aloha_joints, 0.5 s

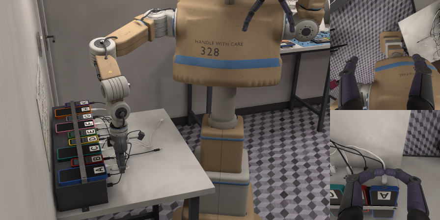R joints 80 36 -97 70 -75 -5 100, 444 -347 99, 1 -2 -100, 91 41 0, 0, tips 0 -8 130, 0 7 131. L joints 169 7 -117 94 -75 77 -101, 255 124 559, 0 0 -100, 0 -100 0, 126, tips 0 75 146, 0 -74 147. Torso joints 618. Base. Camera 1510 -17 870, -89 -14 -44, -15 99 -2
[2.954, 0.115, -2.034, 1.647, -1.303, 1.339, -1.769, 1.00, 0.000, 0.075, 0.146, 0.000, -0.074, 0.147, 1.390, 0.627, -1.697, 1.216, -1.302, -0.088, 1.738, 0.00, 0.000, -0.008, 0.130, 0.000, 0.007, 0.131, 0.618, 0.000, 0.000, 0.000]

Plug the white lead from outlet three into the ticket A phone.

[2.954, 0.115, -2.035, 1.647, -1.303, 1.339, -1.770, 1.00, 0.000, 0.075, 0.146, 0.000, -0.074, 0.147, 1.390, 0.622, -1.703, 1.185, -1.295, -0.080, 1.710, 0.00, 0.000, 0.001, 0.125, 0.000, -0.006, 0.123, 0.618, 0.000, 0.000, 0.000]
